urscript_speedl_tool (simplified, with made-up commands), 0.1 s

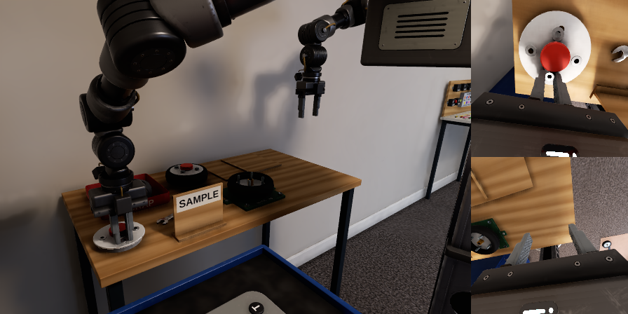R 280 188 1141, 0 100 0, 80 0 60, 70. L -250 382 597, 0 100 0, 83 0 56, 16. Base. Camera 1255, 0 30 95, 100 -1 0

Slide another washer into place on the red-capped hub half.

right: speedl(in_tool([0.000, 0.000, 0.000, 0.00, 0.00, 0.00]), a=5)
right: rq_move(92)
left: speedl(in_tool([0.000, 0.000, 0.000, 0.00, 0.00, 0.00]), a=5)
left: rq_move(183)
set_base([0.000, 0.000, 0.00])
